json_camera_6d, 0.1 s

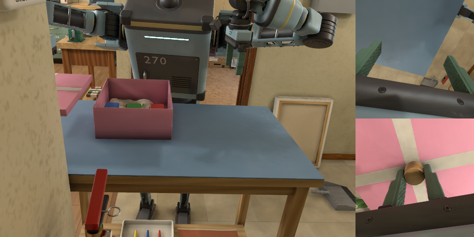R -379 -100 792, -5 90 44, -100 -3 -6, 29. L 184 -172 967, -5 90 43, -14 -43 89, 101. Base. Camera 434, 5 -90 -43
{"right": {"position": [-0.379, -0.100, 0.792], "rotation": [0.039, 0.440, -0.897, -0.998, -0.032, -0.059], "gripper": 0.029}, "left": {"position": [0.184, -0.172, 0.967], "rotation": [-0.989, 0.016, -0.145, -0.137, -0.434, 0.890], "gripper": 0.101}, "base": [0.000, 0.000, 0.000]}

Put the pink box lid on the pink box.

{"right": {"position": [-0.364, -0.108, 0.800], "rotation": [0.040, 0.440, -0.897, -0.998, -0.031, -0.060], "gripper": 0.000}, "left": {"position": [0.184, -0.172, 0.967], "rotation": [-0.989, 0.016, -0.145, -0.137, -0.434, 0.890], "gripper": 0.101}, "base": [0.000, 0.000, 0.000]}
